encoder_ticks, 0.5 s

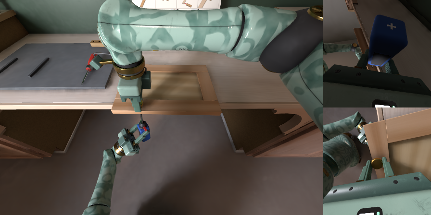R joints 123 0 -91 88 134 -109 32, 515 73 802, 0 1 -100, 100 1 0, 31. L joints 19 -9 9 76 151 -99 -88, 518 77 634, 43 -72 54, 86 50 -2, 42. Torso joints 85. Base. Head 0 53. Camera 274 0 1101, 60 0 -80, 0 -100 0
3449,2052,1017,3046,3575,812,2410,31,2269,1949,2153,2909,3768,920,1045,42,85,0,0,2048,2048,2649

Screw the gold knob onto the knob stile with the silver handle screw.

3441,2052,1013,3048,3564,816,2410,0,2271,1947,2150,2915,3769,915,1039,31,85,0,0,2048,2047,2649
